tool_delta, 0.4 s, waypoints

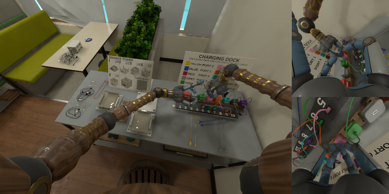R 557 783 585, 4 100 4, 25 -5 97, 1, tips 0 -10 178, 11 2 179, -2 10 179, -14 -3 179. L 369 676 500, 100 0 -10, -10 0 -100, 40, tips 0 30 163, 146 0 158, 0 -30 163, -146 0 158. Base. Head 0 54. Camera 885, 0 81 59, 100 0 0

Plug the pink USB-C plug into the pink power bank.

R500498512500499500499t500509495i483498490m502485491r517502490 L499499501500500500501t500501500i501500499m500499500r500500500 B500500500 E500500
